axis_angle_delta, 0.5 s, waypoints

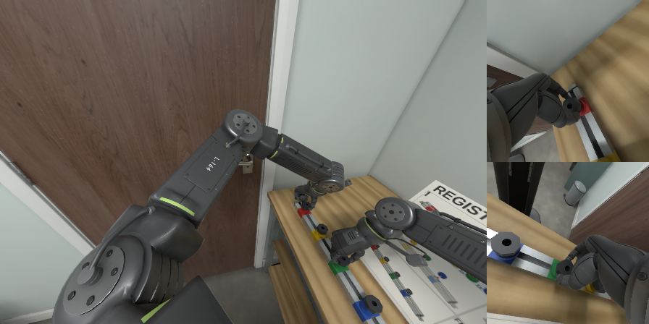R 471 21 57, 13 -14 -98, -68 71 -19, 15, tips 13 20 104, 13 59 105, 5 36 59, -8 33 53, -17 33 48. L 581 192 57, -8 -18 -98, -43 -88 20, 15, tips 14 -20 104, 13 -58 105, 6 -37 59, -8 -34 53, -18 -33 48. Base. Camera 117 64 548, 57 59 -57, 71 -70 0

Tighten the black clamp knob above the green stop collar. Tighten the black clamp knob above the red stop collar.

right position: 0.3 0.2 0.0; rotation: -0.01 0.00 -1.00 68.5; gripper: 0.1; thumb: 0.3 3.1 -1.3; index: 0.5 -3.1 -1.4; middle: 0.0 0.0 -0.5; ring: 0.0 0.0 -0.4; little: 0.0 0.0 -0.3
left position: -0.1 -0.2 0.0; rotation: 0.00 0.00 -1.00 64.7; gripper: 0.1; thumb: 0.2 -2.6 -1.0; index: 0.4 2.7 -1.1; middle: 0.0 0.0 -0.5; ring: 0.0 0.0 -0.4; little: 0.1 -0.1 -0.4
base: 0.0 0.0 0.0
